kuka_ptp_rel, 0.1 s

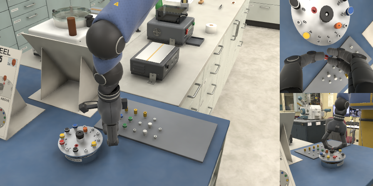R joints 93 4 -124 83 -66 -1 -128, 798 36 47, 10 -18 -98, 46 -86 20, 5, tips 0 -15 159, 15 10 160, -15 14 161. Torso joints 874. Base. Camera 490 667 659, 27 -79 -55, -95 -32 0

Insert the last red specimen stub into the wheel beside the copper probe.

PTP_REL {A1 -0.47, A2 0.08, A3 1.07, A4 -0.95, A5 -1.36, A6 0.74, A7 4.66}
GRIP(2.5)
